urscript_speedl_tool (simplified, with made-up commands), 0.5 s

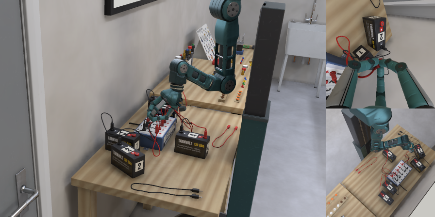R -6 670 1475, -67 70 -24, -72 -69 -1, 5, tips 0 -13 151, 4 2 151, -13 8 151. Base. Camera 888, 3 39 92, 100 -6 0

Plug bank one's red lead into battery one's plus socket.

speedl(in_tool([-0.008, 0.006, 0.003, 0.00, -0.03, 0.10]), a=5)
rq_move(255)
set_thumb([0.000, 0.000, 0.000])
set_index([0.000, 0.000, 0.000])
set_middle([0.000, 0.000, 0.000])
set_base([0.000, 0.000, 0.000])
